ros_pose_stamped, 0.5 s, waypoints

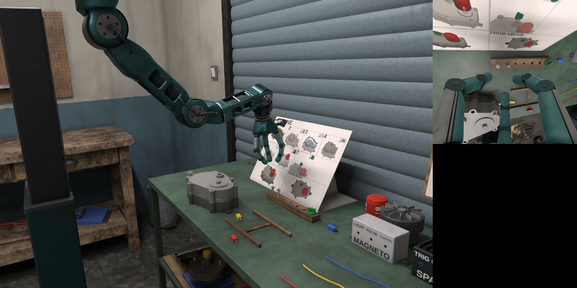R 619 5 157, 4 -24 -97, -48 -86 19, 39, tips 0 -35 153, 22 13 153, -21 12 153. Base. Camera -109 -996 520, 44 87 -24, 89 -46 -5
pose: {position: {x: 0.6190, y: 0.0046, z: 0.1571}, orientation: {x: 0.963, y: -0.242, z: 0.049, w: 0.112}}
gripper: {position: 0.0394}
thumb: {thumb_x: 0.0000, thumb_y: -0.0349, thumb_z: 0.1529}
index: {index_x: 0.0219, index_y: 0.0126, index_z: 0.1531}
middle: {middle_x: -0.0207, middle_y: 0.0119, middle_z: 0.1531}
base: {forward: 0.0000, left: 0.0000, turn_left: 0.000}

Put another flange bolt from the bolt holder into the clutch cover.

pose: {position: {x: 0.6228, y: -0.0357, z: 0.1511}, orientation: {x: 0.965, y: -0.262, z: 0.004, w: -0.002}}
gripper: {position: 0.0193}
thumb: {thumb_x: 0.0000, thumb_y: -0.0206, thumb_z: 0.1522}
index: {index_x: 0.0174, index_y: 0.0094, index_z: 0.1530}
middle: {middle_x: -0.0168, middle_y: 0.0095, middle_z: 0.1529}
base: {forward: 0.0000, left: 0.0000, turn_left: 0.001}
